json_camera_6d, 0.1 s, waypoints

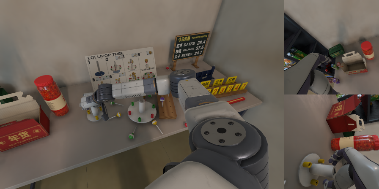R -275 65 762, -11 22 97, -98 12 -13, 47, tips 15 15 124, 23 78 125, 7 78 125, -10 40 66, -21 39 59. L -482 -95 233, 0 75 67, 75 44 -50, 96, tips 15 12 123, 21 -106 124, 4 -106 125, -13 -107 122, -28 -104 102. Base. Head -48 42. Camera 631, 0 -75 -66
{"right": {"position": [-0.275, 0.065, 0.762], "rotation": [0.147, 0.967, -0.207, -0.984, 0.120, -0.135], "gripper": 0.047, "thumb": [0.015, 0.015, 0.124], "index": [0.023, 0.078, 0.125], "middle": [0.007, 0.078, 0.125], "ring": [-0.010, 0.040, 0.066], "little": [-0.021, 0.039, 0.059]}, "left": {"position": [-0.482, -0.095, 0.233], "rotation": [0.664, -0.497, 0.558, 0.747, 0.442, -0.496], "gripper": 0.096, "thumb": [0.015, 0.012, 0.123], "index": [0.021, -0.106, 0.124], "middle": [0.004, -0.106, 0.125], "ring": [-0.013, -0.107, 0.122], "little": [-0.028, -0.104, 0.102]}, "base": [0.000, 0.000, 0.000], "head": [-0.844, 0.727]}

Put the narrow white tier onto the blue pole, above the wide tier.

{"right": {"position": [-0.275, 0.065, 0.762], "rotation": [0.147, 0.967, -0.209, -0.984, 0.121, -0.134], "gripper": 0.040, "thumb": [0.015, 0.020, 0.124], "index": [0.023, 0.073, 0.125], "middle": [0.007, 0.073, 0.125], "ring": [-0.010, 0.040, 0.066], "little": [-0.021, 0.039, 0.059]}, "left": {"position": [-0.482, -0.095, 0.234], "rotation": [0.664, -0.497, 0.558, 0.747, 0.442, -0.496], "gripper": 0.096, "thumb": [0.015, 0.012, 0.123], "index": [0.021, -0.106, 0.124], "middle": [0.004, -0.106, 0.125], "ring": [-0.013, -0.107, 0.122], "little": [-0.028, -0.104, 0.102]}, "base": [-0.001, 0.000, 0.000], "head": [-0.841, 0.727]}
